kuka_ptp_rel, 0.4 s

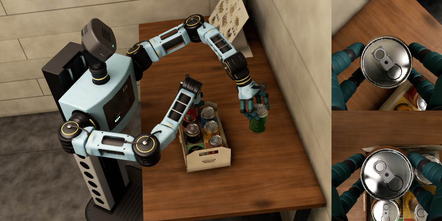R joints 86 -7 -81 83 -78 75 -125, 313 217 196, -28 40 -87, 83 56 -1, 51, tips 19 -33 130, 19 34 131, -19 34 131, -19 -34 131. L joints 115 47 -105 92 -89 66 -59, 616 207 274, 50 -13 -86, -25 -97 0, 51, tips 19 33 130, 19 -34 131, -19 -34 131, -19 33 131. Torso joints 631. Base. Camera 842 -792 1353, -38 58 -72, 88 46 -9

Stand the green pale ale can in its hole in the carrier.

R: PTP_REL {A1 -4.40, A2 0.32, A3 -4.36, A4 -0.60, A5 -3.19, A6 -4.06, A7 -2.06}
R: GRIP(36.1)
L: PTP_REL {A1 -0.01, A2 0.05, A3 0.00, A4 0.00, A5 0.01, A6 -0.02, A7 -0.05}
L: GRIP(36.5)
